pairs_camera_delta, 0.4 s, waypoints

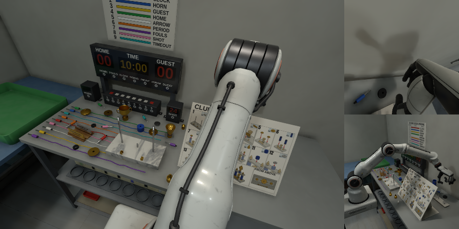R 411 -25 873, 2 85 52, 86 -28 43, 28, tips 24 32 155, 23 101 156, 9 62 105, -14 57 93, -30 55 84. Base. Camera 634, 8 -78 -62

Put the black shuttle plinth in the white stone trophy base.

position x=-7 y=+70 z=+63 rotation rx=-1.1 ry=+5.4 rz=+2.6 grip=-1 thumb thumb_x=+0 thumb_y=+0 thumb_z=+0 index index_x=+0 index_y=+0 index_z=+0 middle middle_x=+0 middle_y=+0 middle_z=+0 ring ring_x=+0 ring_y=+0 ring_z=+0 little little_x=+0 little_y=+1 little_z=+0 | base forward=+0 left=+0 turn_left=+0.0
